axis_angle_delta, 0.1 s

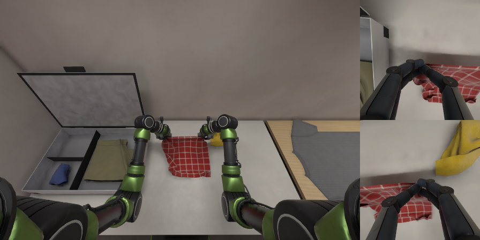R 549 -155 147, 23 0 -97, 0 -100 0, 0, tips 0 -7 146, 12 3 147, -12 4 147. L 549 100 145, 23 0 -97, -1 -100 0, 0, tips 0 6 145, 12 0 146, -12 -4 147. Base. Head 0 52. Camera 109 0 882, 62 0 -79, 0 -100 0

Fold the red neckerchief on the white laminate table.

right position: 1.1 0.0 5.0; rotation: 0.00 -1.00 0.00 5.9; thumb: 0.0 1.2 -0.6; index: 0.0 -1.0 -0.5; middle: 0.0 -0.7 -0.3
left position: 0.8 0.0 5.2; rotation: 0.00 -1.00 0.08 6.0; thumb: 0.0 -1.0 -0.4; index: 0.0 0.5 -0.2; middle: 0.0 1.0 -0.5
